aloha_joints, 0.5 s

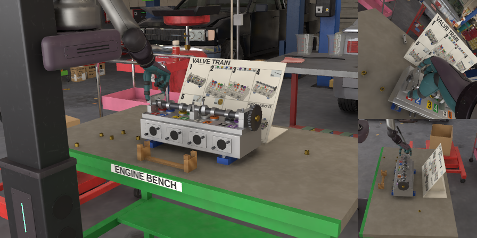R joints -43 66 -34 124 -15 -39 53, 463 59 167, 0 0 -100, 100 -2 0, 52, tips 14 1 125, 16 91 126, 7 45 63, -10 43 56, -22 42 50. Torso joints 917. Base. Camera -714 -904 499, 78 57 -27, 58 -81 -3
[-0.754, 1.156, -0.600, 2.157, -0.269, -0.678, 0.917, 0.54, 0.014, 0.001, 0.125, 0.016, 0.091, 0.126, 0.007, 0.045, 0.063, -0.010, 0.043, 0.056, -0.022, 0.042, 0.050, 0.917, 0.000, 0.000, 0.000]

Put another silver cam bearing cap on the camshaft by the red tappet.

[-0.763, 1.189, -0.605, 2.145, -0.261, -0.693, 0.934, 0.38, 0.014, 0.013, 0.125, 0.016, 0.080, 0.127, 0.007, 0.044, 0.063, -0.010, 0.043, 0.055, -0.022, 0.042, 0.051, 0.916, 0.000, 0.000, 0.000]
